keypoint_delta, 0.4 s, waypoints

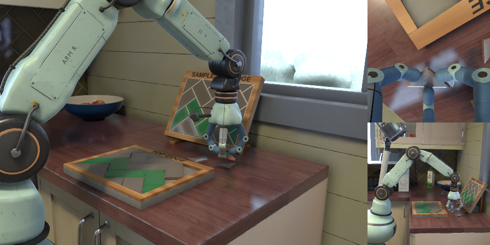R 116 301 924, 1 100 0, 21 0 98, 25, tips 0 -22 133, 17 9 133, -18 10 133. Base. Camera 359, 0 22 98, 100 -1 0

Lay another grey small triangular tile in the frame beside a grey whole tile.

R447500472487500521511501476t500502498i496498498m505497497 B500500500
